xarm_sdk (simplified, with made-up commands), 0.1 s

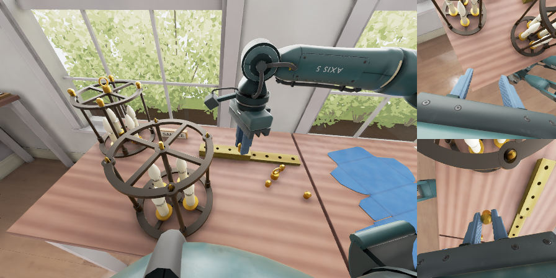R 383 -166 234, -2 1 -100, 100 8 -2, 20. L 452 432 354, 25 -35 -90, -82 -57 0, 51. Base. Camera 112 -17 517, 74 -16 -66, -21 -98 0
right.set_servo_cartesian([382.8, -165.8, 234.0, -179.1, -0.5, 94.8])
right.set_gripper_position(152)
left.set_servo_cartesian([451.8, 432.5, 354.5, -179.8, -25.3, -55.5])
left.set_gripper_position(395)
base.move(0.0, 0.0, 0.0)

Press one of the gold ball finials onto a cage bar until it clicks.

right.set_servo_cartesian([397.2, -134.6, 276.4, -179.1, -0.4, 96.4])
right.set_gripper_position(77)
left.set_servo_cartesian([451.7, 432.5, 354.5, -179.8, -25.4, -55.5])
base.move(-0.2, 0.1, 0.0)
